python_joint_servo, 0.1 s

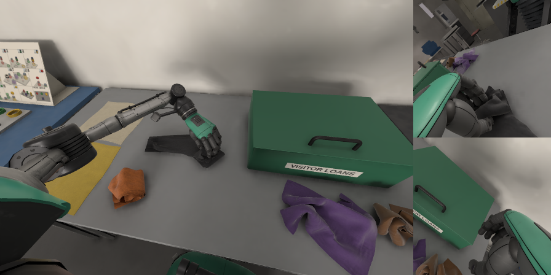R joints 80 99 -50 120 97 -71 12, 427 -374 283, 0 0 -100, 98 21 0, 47, tips 15 16 124, 21 78 125, 4 78 125, -13 78 122, -27 80 109. L joints 60 44 -58 77 117 -90 -94, 458 159 28, -13 -25 -96, 45 85 -28, 29, tips 15 -25 124, 21 -69 125, 4 -69 125, -13 -70 122, -27 -71 110. Torso joints 230. Base. Head 19 40. Camera 141 27 479, 62 25 -74, 32 -95 -5
right.servo_j([1.390, 1.732, -0.865, 2.101, 1.686, -1.246, 0.211])
right.gripper.move(0.047)
right.move_thumb(0.015, 0.016, 0.124)
right.move_index(0.021, 0.078, 0.125)
right.move_middle(0.004, 0.078, 0.125)
right.move_ring(-0.013, 0.078, 0.122)
right.move_little(-0.027, 0.080, 0.109)
left.servo_j([1.044, 0.773, -1.021, 1.339, 2.041, -1.567, -1.645])
left.gripper.move(0.029)
left.move_thumb(0.015, -0.025, 0.124)
left.move_index(0.021, -0.069, 0.125)
left.move_middle(0.004, -0.069, 0.125)
left.move_ring(-0.013, -0.070, 0.122)
left.move_little(-0.027, -0.071, 0.110)
torso.move(0.230)
base.move(0.000, 0.000, 0.000)
head.move(0.331, 0.700)

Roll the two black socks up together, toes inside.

left.servo_j([1.080, 0.799, -1.055, 1.444, 1.921, -1.522, -1.556])
left.gripper.move(0.037)
left.move_thumb(0.015, -0.019, 0.124)
left.move_index(0.021, -0.075, 0.125)
left.move_middle(0.004, -0.074, 0.125)
left.move_ring(-0.013, -0.075, 0.122)
left.move_little(-0.027, -0.077, 0.110)
